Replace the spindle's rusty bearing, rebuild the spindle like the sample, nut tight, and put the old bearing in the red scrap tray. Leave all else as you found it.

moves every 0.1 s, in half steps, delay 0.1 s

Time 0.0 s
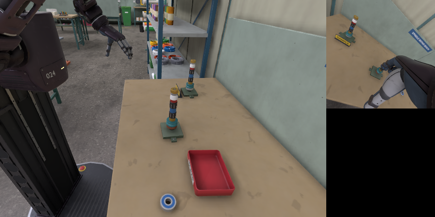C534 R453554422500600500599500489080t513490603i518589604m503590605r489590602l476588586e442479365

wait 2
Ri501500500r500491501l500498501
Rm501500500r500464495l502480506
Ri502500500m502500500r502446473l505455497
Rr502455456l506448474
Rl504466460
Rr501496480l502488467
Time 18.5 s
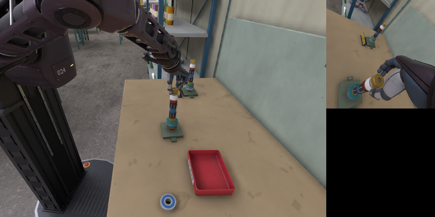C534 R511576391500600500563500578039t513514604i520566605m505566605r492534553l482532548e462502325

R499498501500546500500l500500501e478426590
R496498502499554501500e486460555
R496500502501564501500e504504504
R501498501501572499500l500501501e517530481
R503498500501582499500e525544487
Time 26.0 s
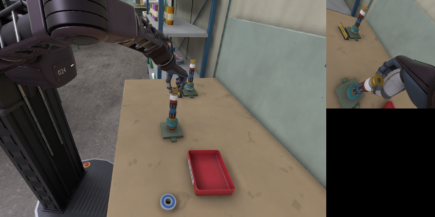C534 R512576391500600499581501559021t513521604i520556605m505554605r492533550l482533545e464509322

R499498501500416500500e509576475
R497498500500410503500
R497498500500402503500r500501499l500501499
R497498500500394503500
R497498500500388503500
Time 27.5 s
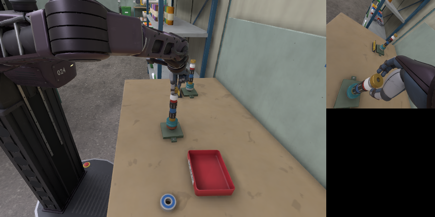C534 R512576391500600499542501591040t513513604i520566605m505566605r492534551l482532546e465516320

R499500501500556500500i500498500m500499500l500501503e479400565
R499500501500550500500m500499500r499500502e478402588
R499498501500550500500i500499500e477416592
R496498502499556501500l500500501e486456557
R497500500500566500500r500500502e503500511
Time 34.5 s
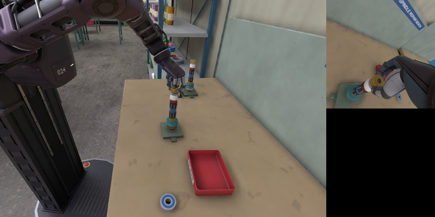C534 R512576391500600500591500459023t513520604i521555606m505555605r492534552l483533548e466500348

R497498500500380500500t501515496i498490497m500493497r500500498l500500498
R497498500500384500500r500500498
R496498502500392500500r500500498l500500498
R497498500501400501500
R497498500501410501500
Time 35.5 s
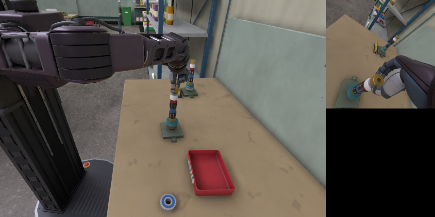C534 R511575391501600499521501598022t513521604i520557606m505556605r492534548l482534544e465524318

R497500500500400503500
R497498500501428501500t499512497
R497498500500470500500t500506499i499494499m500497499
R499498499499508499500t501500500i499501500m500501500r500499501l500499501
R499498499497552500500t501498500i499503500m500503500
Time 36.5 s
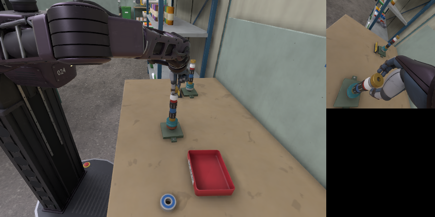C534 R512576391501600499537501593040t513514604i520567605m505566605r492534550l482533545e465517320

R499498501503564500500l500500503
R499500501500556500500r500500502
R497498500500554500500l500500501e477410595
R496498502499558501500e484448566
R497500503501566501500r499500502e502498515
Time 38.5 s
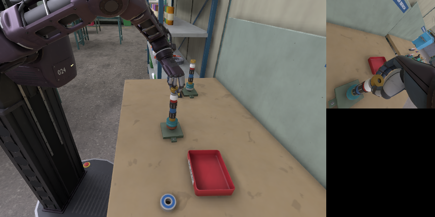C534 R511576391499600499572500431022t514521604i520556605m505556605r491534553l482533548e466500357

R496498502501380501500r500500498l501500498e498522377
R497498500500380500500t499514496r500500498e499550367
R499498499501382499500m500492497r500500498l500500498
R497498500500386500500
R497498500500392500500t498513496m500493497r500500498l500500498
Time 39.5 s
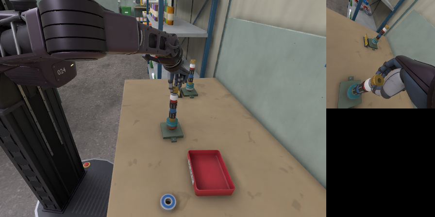C534 R511575392500600499548501588022t514521604i520556605m505556605r492534548l482534544e464515318

R501498499501396501500
R500498500501388501500
R500498500501404501500
R500498500501434501500
R500498500500466500500
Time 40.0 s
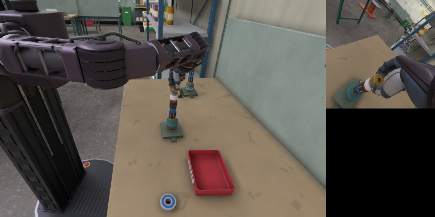C534 R511575391500600500467500594022t514522604i520556605m505557605r492534548l482534543e470531328

R500498500500486500500
Re502468510
Rt496512496r500501499l500501499
hold
hold
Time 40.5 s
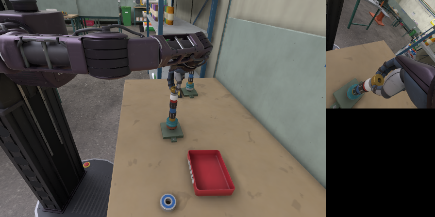C534 R511575391500600500457500590022t513522604i520556605m505557605r492535547l482535543e471528333

R501498501500518500500t499507498i499495498m500495498
R501498501500538500500t500501500i500499500m500499500
R503498500500572500500t501498500i500502500m500502500r500499500l500499501
R501498501499600501500t501496500i500504500m500503500e469452432
R500498500500610500500t500492500i499508500m500507500r500500501
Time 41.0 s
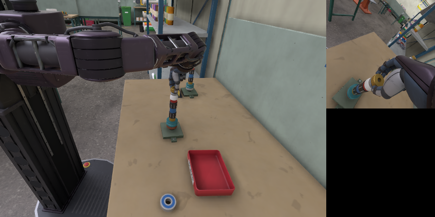C534 R511575391501600499489501599026t513520604i521558606m505559606r492535547l481535543e469527326

R497498503501606499500t500494501i499508500m500507500r500499505l500500501e469394483
R497498506503592500500i500506500m500505500r500500504l501499504
R497498506501572501500i500501500m500501500l501498505e478388548
R497498503501560501500r500501504l501498503
R500498500500556500500l501499502e476402589
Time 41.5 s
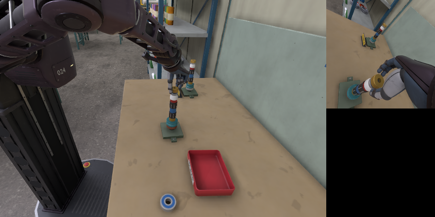C534 R511575391500600500562500578040t513514605i520566606m505566605r492534551l482533547e462503324

R497498500500558500500l500500502e480430579
R496500502500562500500e493476537
R500498503500570500500r500499501e508514500
R503498503501576499500e521536489
R501498501501590499500e528548501
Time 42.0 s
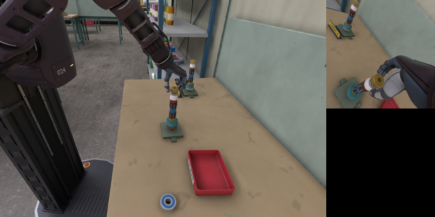C534 R511575391500600499594501535039t513514605i520565606m505565605r492534555l482532550e460491337

R500500503501606499500t500505500i500495500m500495500e535558521
R500500503500618500500t500506500i500494500
R497500503499620501500m500495500
R496500504497620500500t500506500i500494500m500494500e508506604
R496500502497616500500t501501500i500494500m500494500e492490619
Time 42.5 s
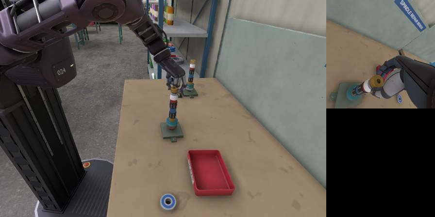C534 R511575391500600500583500444030t512518605i520560606m505560605r492534555l482532550e466501346

R497498503499592499500i500494500m500494500e483484609
R499498504501560499500i500499500m500494500e481488577
R499498501500518500500t500505499i500497499m500498499
R497498500500478500500t501512497i499494498m500495497r500500499l500501499e503498481
R497500500500434500500t501518495i499491497m499492496r500500497l501500498e516506426
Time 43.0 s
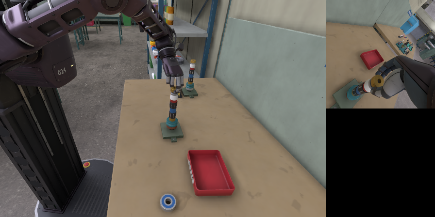C534 R511575391500600499543499410025t512518605i520555606m505556606r492534555l482532550e464499367

R499500501501402501500t501519495i499491497m499491496e514506394
R499498501501386501500l501500498
R499498501500380500500r500500498l501500498e498508385
R497498503500380500500r500500498e500540371
R499498501500380500500i498490497r500500498l500500498
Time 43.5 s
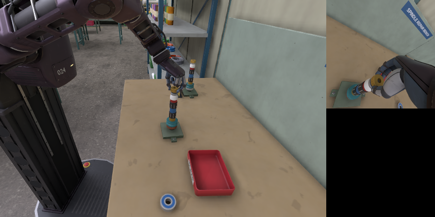C534 R511575391500600499597500476022t513521604i520555605m504555605r492534552l483533547e466500344

R497498500501386499500
R497498500500390500500r500500498l500500498
R497498500500396503500
R499498501500406500500
R499498501501414499500t499516495m501492497r499501499l500501499
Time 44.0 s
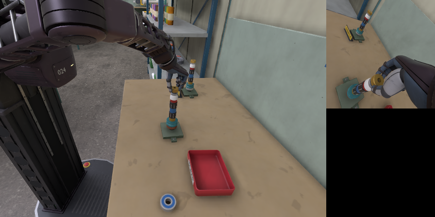C534 R511575391499600499576501565021t513521604i520556605m504555605r492533549l483533544e463508321

R500498500500412500500
R500498500500408503500
R499498501500400503500
R497498500500390503500t499515496r500501499l500501499
R497498500501396501500e529538572
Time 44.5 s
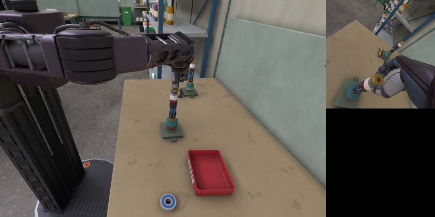C534 R512575391501600499505501600021t513522604i520556605m506555605r491534548l482534543e466525320

R496498502501422501500e522506568
R496498502499460501500t499508498i499493498m500495498e511484542
R497498500499500501500t500501500i500499500m500499500l500499501
R497498500499542501500t501498500i500502500m500502500r500499501
R499500499499584501500t501496500i500504500m500504500e474468433
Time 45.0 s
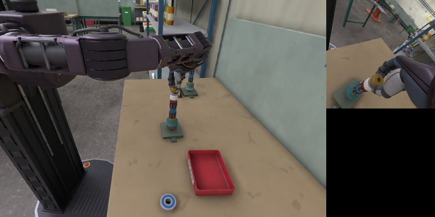C534 R512575391500600500466500594023t512521604i521557606m506557606r492535547l482534543e470528331

R497498500500606500500t501492500i500509500m500509500r500500501l500500501
R497498503500608500500i499508499m500509499r500500503e468412461
R496498504501600501500t500496500l501499504e472384502
R497498506501584501500i499501500m500501500l500500503
R497498506501568499500i500499500r500500504l500500502
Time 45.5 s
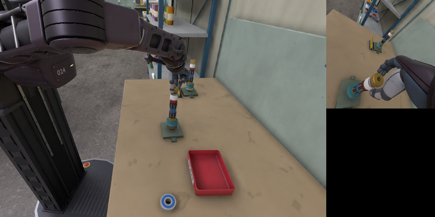C534 R512575391500600499548501588041t513514604i520567605m506567605r492534551l482533546e464512320

R497498503501558499500l500500501
R497498500500556500500r500500504l500500501e478414588
R496498502500562503500r500500502e486454557
R497500503501570501500l500500501e504500517
R500498503501576499500l501500501e515526492
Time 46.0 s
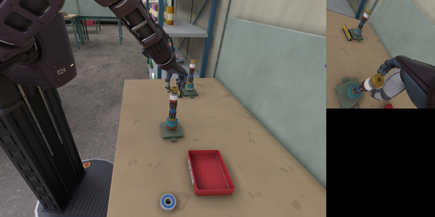C534 R511575391499600499586501552039t513514604i520566605m506566606r492534555l481533548e459490337

R503498503500586497500l501500501e527544497
R503498503501600499500l500500501e535558512
R500500503500614500500t500505500i500495500m500494500l500499502e535554539
R497500500500620500500e521522581
R496500502499620501500m500494500
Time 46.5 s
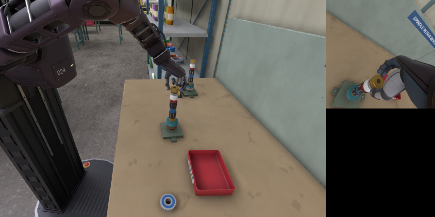C534 R512575391500600500596500470035t513515604i520563605m506563606r492534555l482533550e465500339

R497500503497620500500t500504500i500496500m500494499e498496616
R497500503499604501500t500499500i500496500m500494500e488490615
R499498504499576499500i500496500m500495500e481486593
Ri500496500m499500500
R497498500500494500500i500496500e500498497
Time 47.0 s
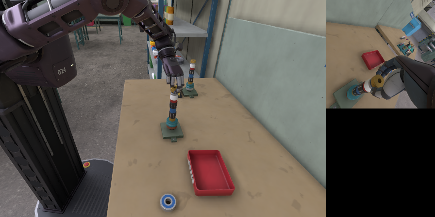C534 R511575391500600500541500409028t512517605i520557605m506557606r492534555l482532550e465499365

R499500499500452500500t501504500i500499500m500496499e509500449
R497500500500414500500t501511498i499497499m500493498r500500499l500501498e515508406
R499498501500388500500t501516496i499494498m500491497r500500497l501500498
R499498501500380500500t501516496i499493498m500491497
R497498503500380500500t500516496i499493498m500490497l501500498e496520378
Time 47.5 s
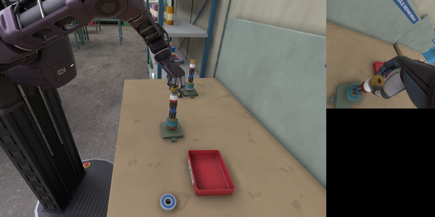C534 R512575391500600499586500449023t514520604i520556605m505555605r492534554l482533549e466500351

R497498503501380501500t499515496r500500498
R497498500501384501500i499493498m499490496r500500498l501500498
R497498500500390500500r500500498l500500498
R497498500500396500500
R497498500501406501500t498514496r500500498l500500498
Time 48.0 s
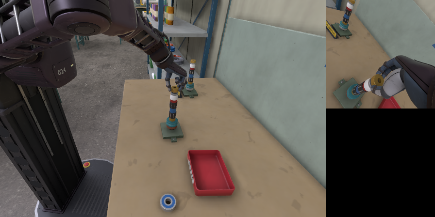C534 R511575391500600499590501544022t514521604i520556605m504555606r492534551l483533546e464505326

R500498500501414501500
R500498500500416500500
R500498500500410500500t498514496r500501498l500501499
R500500500501406501500
R499500499500398503500
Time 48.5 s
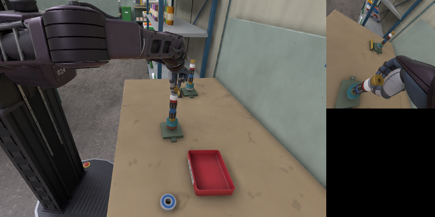C534 R511575391501600499533501595022t514521604i520556605m504555606r492534549l482533544e464518318

R499500499500390503500
R499496501500404503500t497513496m501489495r499501499l500501499e527520575
R499492501501432501500e519492563
R499490501500464500500e509482538
Re502492515
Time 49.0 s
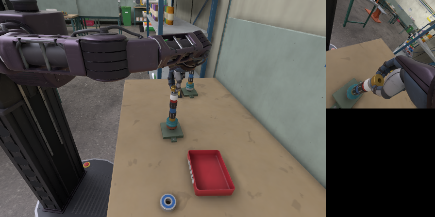C534 R511574391501600500459500591022t513521604i520556605m506556606r491535547l482535543e470529331

hold
hold
R500498500
R500494500
R500482500
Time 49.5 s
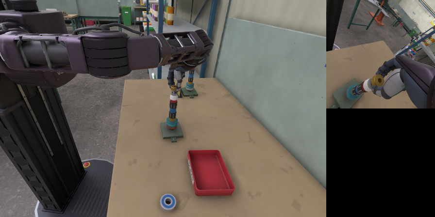C534 R511574391501600500457500590022t512521604i520556605m506556606r491535547l482535543e471528332

R501470499499504501500
R503464497499512501500t500512497i499495499m499489496r500501500
R507470495500522500500t501510498i500497499m499491497
R512484489500532500500t502512498e490480475
R516498485500538500500t502514497i499496499m499490496
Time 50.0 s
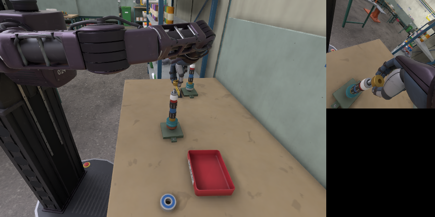C534 R513568390500600500466500594022t511520604i520554605m505555605r491536547l482535543e470525331

R519506482500540500500t502516496i499495499
R518510483500540500500
R518512483500540500500
R516512485500540500500m500489496
R518516483500540500500
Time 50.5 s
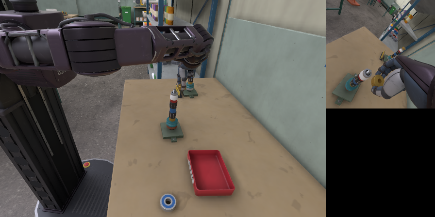C534 R518570385500600500501500600022t512520604i520555605m505555605r491536547l482535543e468523324

R518520483500540500500e489490479
R518524483500540500500
R518528483499540499500
R516534485499538499500
R518544483500538500500
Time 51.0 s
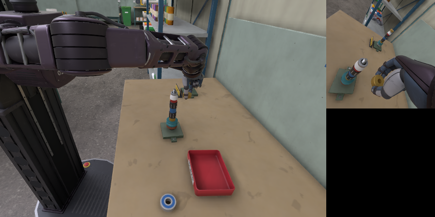C534 R523576380500600500535500594022t512520604i520554605m505555605r491536547l482535543e465521319

R518552483500540500500
R516562482500540500500t500513497i499496499m500490496
R516568485500540497500t501514497i499495499e505500510
R518574483500540497500t501515496
R518574483499540499500e511512521
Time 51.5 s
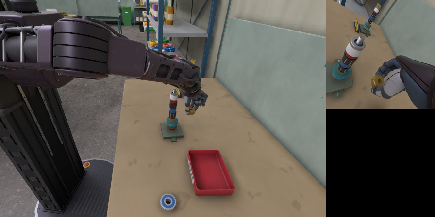C534 R527591376500600500565500576022t512520604i520554605m505555605r491536547l482535543e465523318

R518578483500540500500e511530518
R518578483500540500500e513536522
R518578483500540500500e509550516
R516578485500538500500
R515576486500532500500e499580504
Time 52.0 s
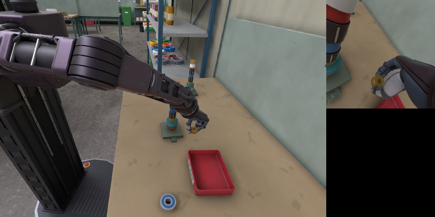C534 R532611371500600500587500550022t512520604i520554605m506555605r491536547l482535543e468530323

R508570491499522499500e496578504
R504556496
R500538500
R499524501t500509498i499497499m500494498
Rt500502500i500499500m500499500
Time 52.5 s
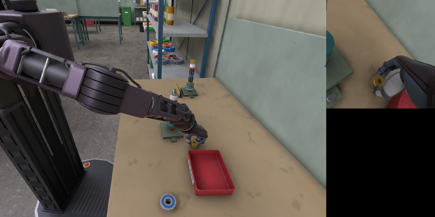C534 R534626369500600500592500538022t512520604i520554605m506555605r491536547l482535543e468545326

R500500503t500498500i500502500m500502500
R499500501500502500500t500497500i500504500m500504500
Rt500493500i500510500m500510500r500499501l500500501
R499498501t500490500i500511500m500514500r500500503l501498502
Rt500490500m500513500r500499504l500499504
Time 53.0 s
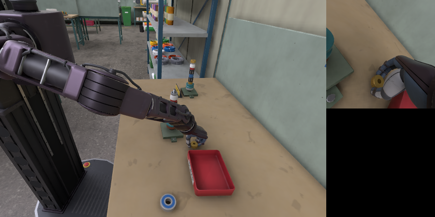C534 R534627369500600500593500538033t512515604i520561605m506561605r491536548l482535543e468547326

Rt500496500m500510499l500499503
Rt500501500m500504499r500498504
Rt500503500m500499500r500499504l500500501
Rm500496501r500499503l501500501
Rm500496501l501500501
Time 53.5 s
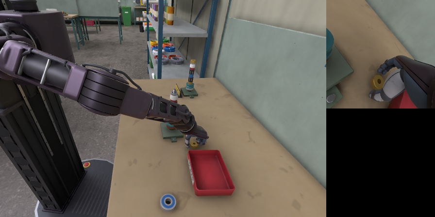C534 R534627369500600500593500538046t512510604i520567605m506571605r491534554l481533547e468547326

Rm500497500r500500501l500500501
Rl500500501
R499500501l500500501
R499498501t500498500i500503500m500503500l500500501
R499488501l500500501
R499474501t500498500
R492454503504504501500l501500501
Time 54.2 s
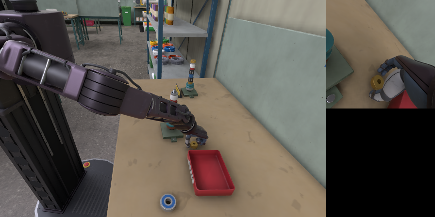C534 R534626369500600500593500538047t512510604i520569605m506569605r491534555l482533549e468546326

R482436505512510505500
R474430508519518506500
R467440510526522507500
R462450512529526507500e479482454
R461454511529526507500
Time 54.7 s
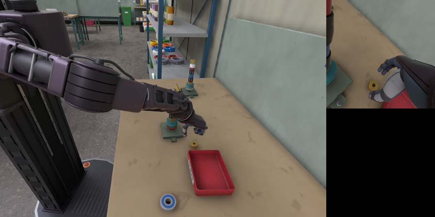C534 R529612371497599512596499527049t512509604i520570605m506570605r491534555l482533550e465539317

R461454511529526507500
R461454511530526505500
R461454511530526503500
R460456512530526503500
R460456512530526500500
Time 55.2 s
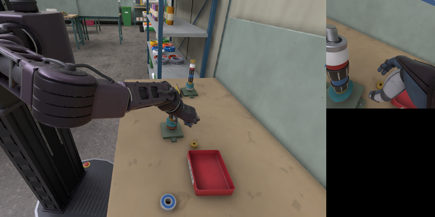C534 R520600374499593537600500504049t512509604i520570605m506570605r491534555l482533550e458538306

R460456512531526498500
R461456513530526497500
R463458515528524496500
R472472526524520494500e487522491
R484492539520516496500t500502500i500498500m500498500
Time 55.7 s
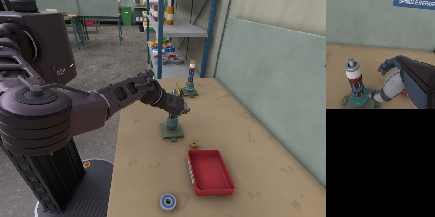C534 R511589377511580559598500482049t512509604i520570605m506570605r491534555l482533550e450544297

R496512550t501505500i500497500
R507526552503504500500t500503500m500498500
R509526543t500505500i500495500m500495500
R506518535t500504500i500495500m500495500
R502508518t500504500i500495500m500495500
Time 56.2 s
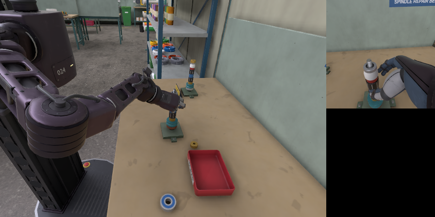C534 R510591388517574564597500474042t513513604i520567605m505568605r491534555l482533550e454552304

Rt500504500i500495500m500495500
R500500503t500504500i500495500m500495500
Rt500504500i500495500m500495500
Rt500504500i500495500m500495500
Rt500504500i500495500m500495500
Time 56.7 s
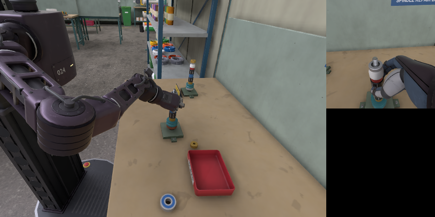C534 R511592390517574564597500474028t513519605i520559605m505560605r491534555l482533550e455553306

Rt500501500i500499500m500499500
Rt500505499i499498499m500498499
Rt501510497i499496498m500497498r500500498l500500498
Rt501513497i499494499m500495498
Ri499494499r500500497
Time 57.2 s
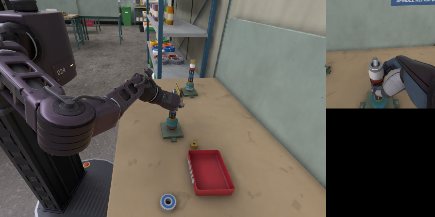C534 R511592390517575564597500474025t513520604i520557605m506558605r491534554l482533549e455553306

R499492501m499494499l501500498
R499482501m499494498r500500498
R499462501r500500498l501501498
R497436503e507458493
R497416503r500500498l500500498e510440492
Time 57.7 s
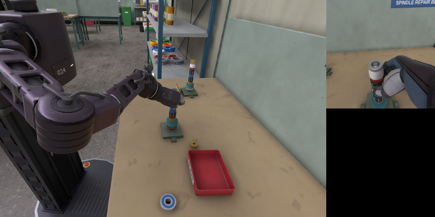C534 R511587390517574564597500474024t513520604i520557605m505557605r492534551l483534546e456551306

R499404501e508436494
R497408500r500500498l500500498e504438493
R494422497
R488450486500502500500
R480484471500508500500r500501499l500501499
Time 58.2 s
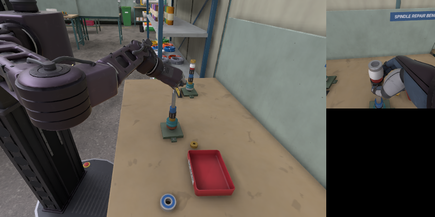C534 R510567390518575564597500474024t513520604i520557605m505557605r492534549l482534544e457537304

R474520458500510500500
R470558449500512500500
R469584448500512500500e455552460
R469600451500512500500t500511497r500501499e454558467
R471602455500510500500e453558471
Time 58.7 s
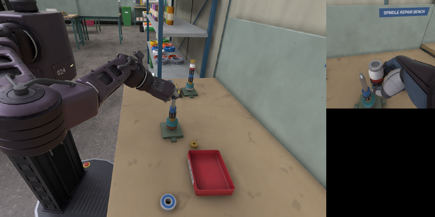C534 R504578378524574563594500465024t513520604i520557605m505557605r492535548l482535543e450542296

R472602456500510500500e452558476
R472602456500510500500e451556480
R472604456500512500500e452552484
R474602458500510500500e454548488
R477596463500510500500e459544492
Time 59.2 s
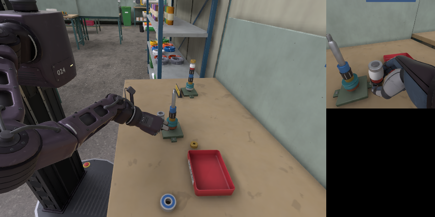C534 R497604366529574560590500456024t512520604i520557605m505557605r492536547l482535543e438556290

R480588471e467542500
R486576482497504500500e479536505
R494560492e489530509
R499538499500502500500e496518507
R501524501t501507499i500496499m500497499
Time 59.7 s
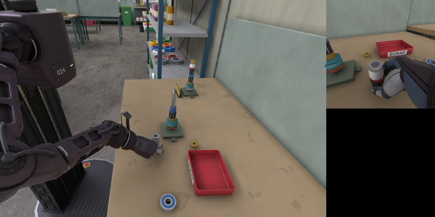C534 R494623360532575559588500453024t512520604i520557605m505557605r492536547l482535543e431566290

Rt500501500i500499500m500499500
Rt500498500i500502500m500502500
Rt500496500i500504500m500504500
R499500501t500492500i500509500m500508500r500500501l500500501
Rt500492500i500509500m500508500r500499504l501498502
